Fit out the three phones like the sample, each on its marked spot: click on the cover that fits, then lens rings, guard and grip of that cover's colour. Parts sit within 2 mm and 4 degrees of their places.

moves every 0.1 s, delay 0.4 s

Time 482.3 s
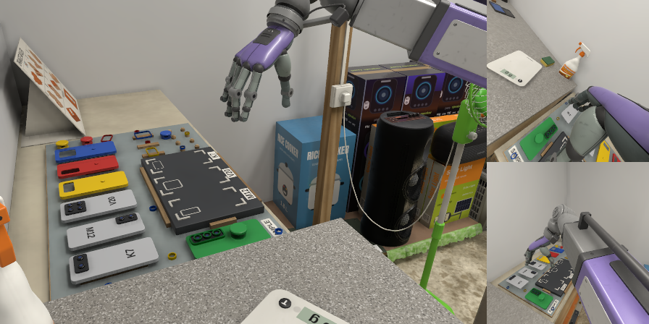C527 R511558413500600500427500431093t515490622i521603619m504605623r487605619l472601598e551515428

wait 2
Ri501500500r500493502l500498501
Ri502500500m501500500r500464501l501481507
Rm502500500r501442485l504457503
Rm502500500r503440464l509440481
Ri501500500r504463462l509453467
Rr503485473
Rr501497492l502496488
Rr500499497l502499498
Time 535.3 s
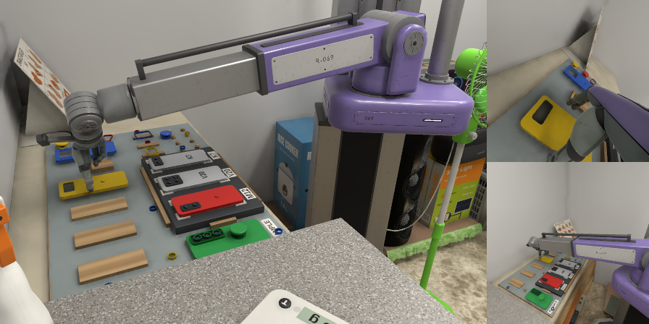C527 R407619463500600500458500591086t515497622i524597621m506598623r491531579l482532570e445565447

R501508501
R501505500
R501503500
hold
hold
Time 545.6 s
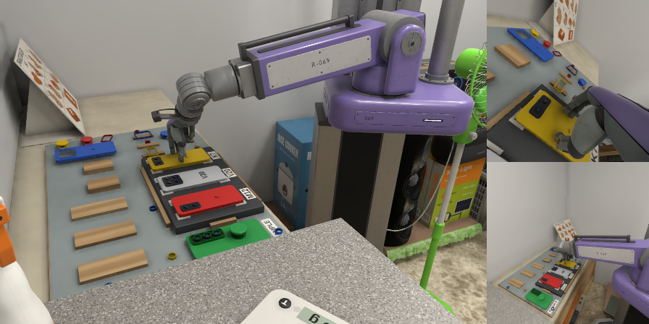C527 R458617491500600500458500591038t515522622i524576623m507575623r492531577l482532569e497562474

R472489507t500490500i500510500m500509500
R456495511t500490500i500510499m500509500
R448499514t500490500i500510498m500510500
R445500514t500489500i500510498m500510500
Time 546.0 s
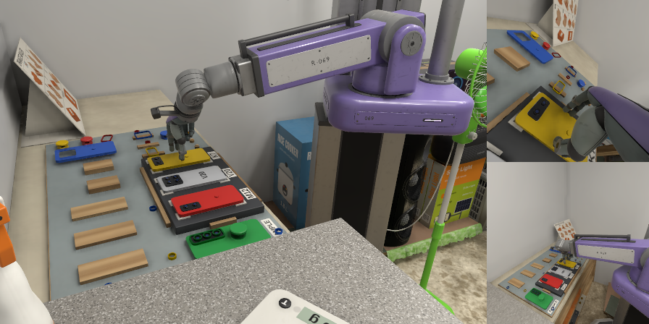C527 R458614491500600500458500591051t515515622i524580623m506581623r491531578l482533570e497560474

R445501515t500491500i500508498m500508500
R444501514
R444501514
R444501514
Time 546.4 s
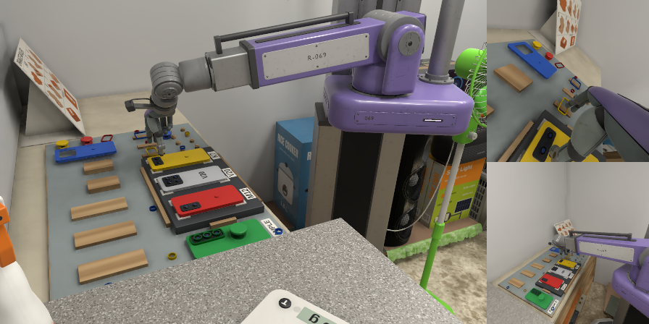C527 R441612496501600500458501591076t515502622i524593622m506593623r491531578l482532570e482558477

R445501514
R445501515
R445501514
R448502513
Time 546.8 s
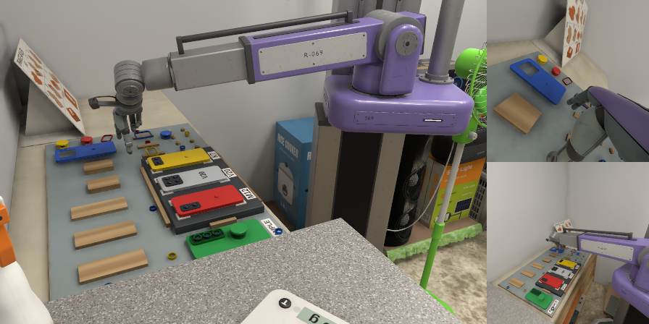C527 R418613501501600500458501591089t515495622i524599621m506599623r491531578l482532570e460559481

R454506512
R468510508
R484513504
R497511501
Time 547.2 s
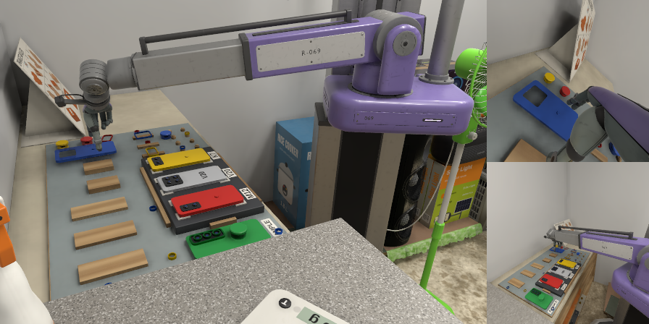C527 R396613507501600500458501591090t515495622i524599621m506600623r491531578l482532570e438560485

R501506500
hold
hold
hold
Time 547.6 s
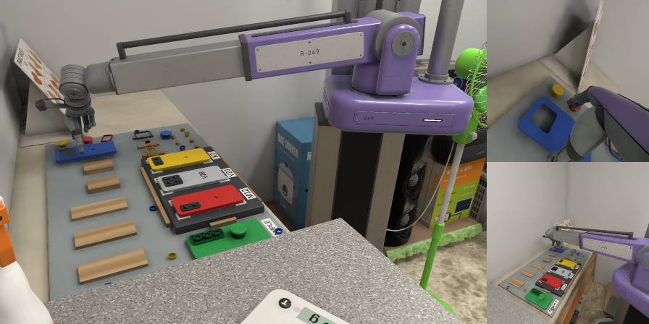C527 R384618510500600500458501591090t515495622i524599621m506600623r491531578l482532570e424563488

hold
hold
R502498499
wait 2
R501499500500501500500
hold
R501500500
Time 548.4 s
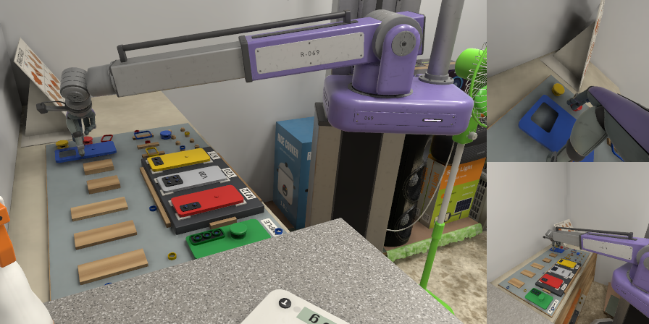C527 R385619510500600500458500591090t515495622i524599621m506600623r491531578l482532570e425565488

R502504500
R502508501
R502509501
R502507500
R501505500
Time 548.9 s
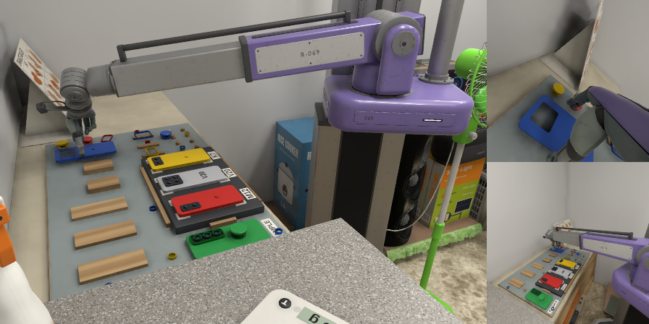C527 R385619510500600500459500591090t515495622i524599621m506600623r491531578l482532570e425565488

R501503499
R501501500
hold
R501499500
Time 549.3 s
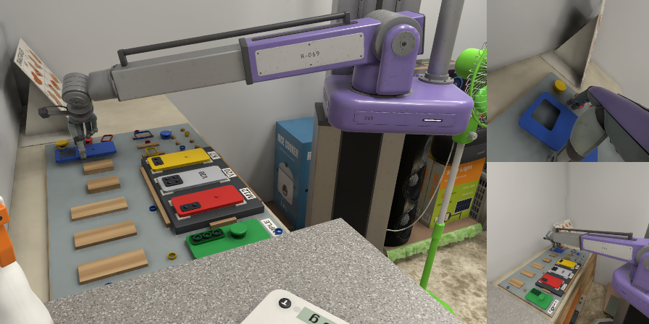C527 R385622511500600500459500591090t515495622i524599621m506600623r491531578l482532570e425568489

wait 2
Rt500503500i500497501m500498500
Rt500506500i500494502m500494500
Rt500509500i500491502m500491500
Rt500510500i500490502m500489500
Rt500502500i500501500m500496500
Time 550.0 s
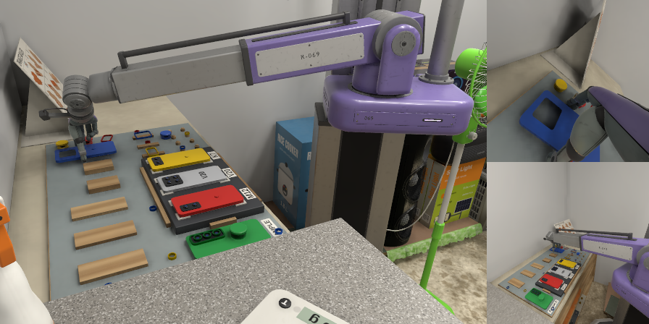C527 R385624511500600500459500591090t515495622i524599621m506600623r491531578l482532570e425569489

Rt500503500i499500500m500501500
Rt500509501i499498501m500499500r500499497l501500498
Rt500514500i500493501m500494499r500499496l502499496
Rt501514500m500493499r500499496
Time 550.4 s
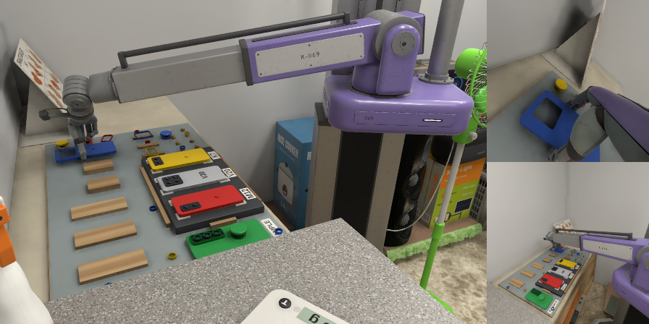C527 R385624511500600500459500591076t515501622i524592622m506592623r491531578l482532570e425569489

R501497499t501514500i500492502m500492500r500499496l502499496
R501493499r500499496l501499496
R501488500r500499496l501499496
R504481498r500499496l501499496
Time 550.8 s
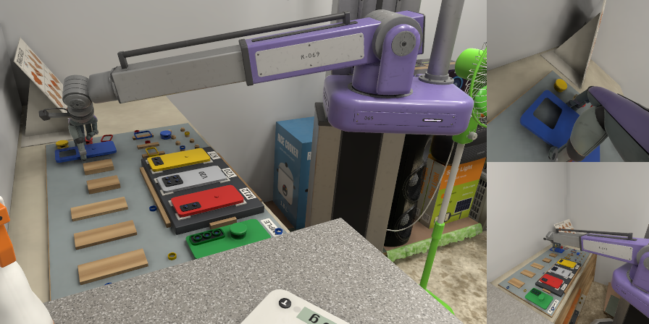C527 R385624511500600500459500591075t515502622i524592622m506592623r492531576l483531567e425569489

R510474495t501515500r500499496l501500497
R522473487501500500500r500499496l501500498
R537482479r500499496l500501498
R547492473
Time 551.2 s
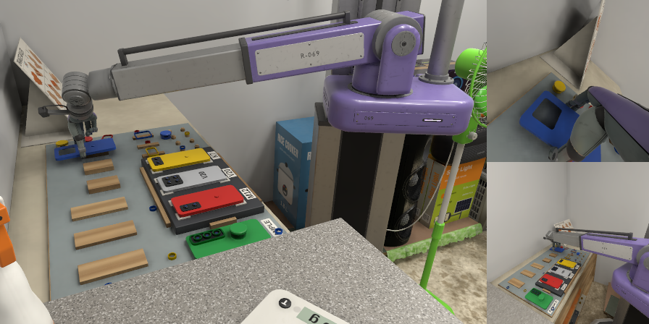C527 R385621511500600500459500591075t515502622i524591622m506591623r492529571l484530562e425567489

R551497471r500500496l500501499
R552499471
R552499471
R552499470
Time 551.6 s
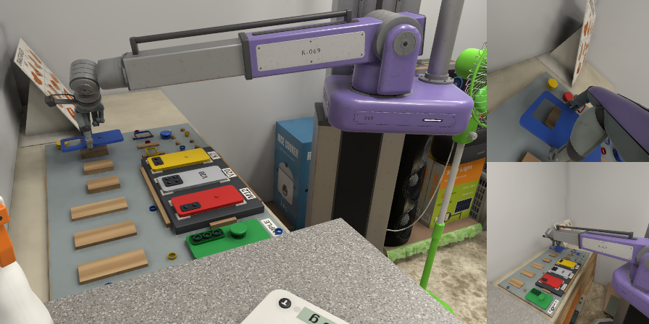C527 R396612505500600500459500591075t515502622i524591622m506591623r492528568l484530558e433560485

R552500470
R552500471
R552500471
R552500470
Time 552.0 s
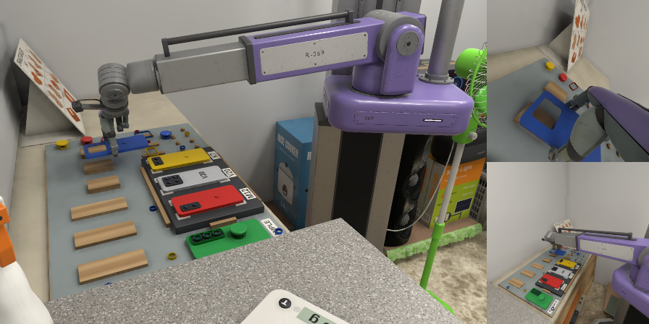C527 R416612493499600501459499591075t515502622i524591622m506591623r492528565l483531557e453559475

R553500470
R552500470
R552500470
R549500471
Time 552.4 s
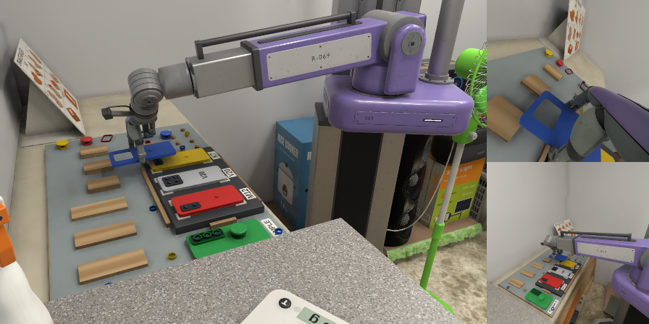C527 R436612482499600501459499591075t515502622i524591622m506591623r492528565l483531557e473559466

R545500474
R533503481
R517510490
R505511497
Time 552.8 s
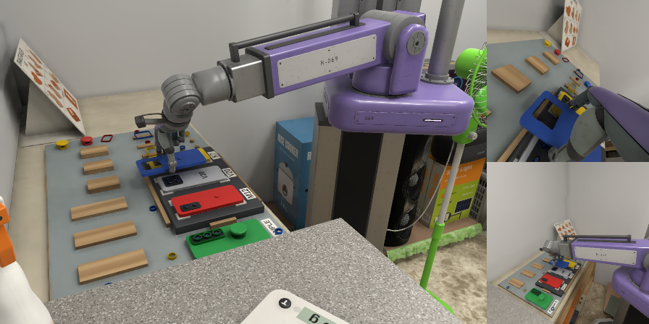C527 R457612470499600501459499591075t515502622i524591622m506591623r492528565l483531557e492558457

R500507499
R500501500
hold
hold
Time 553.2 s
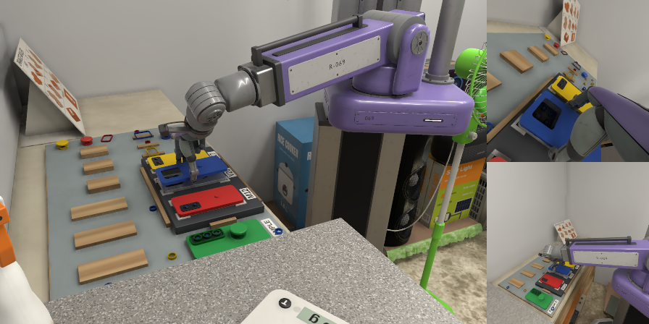C527 R468614464500600501459499591075t515502622i524591622m506591623r492528565l483531557e504559452

hold
hold
R500500500
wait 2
R500500500
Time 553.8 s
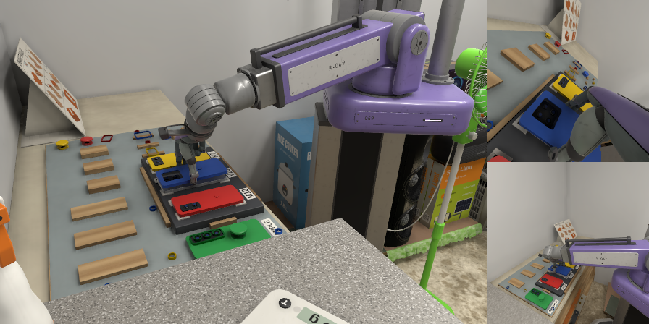C527 R468615464500600501459499591075t515502622i524591622m506591623r492528565l483531557e504561452

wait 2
R501502502499500502500
R501504502499500503500
R501506502499501503500
R500506500
R500505500
R500503500
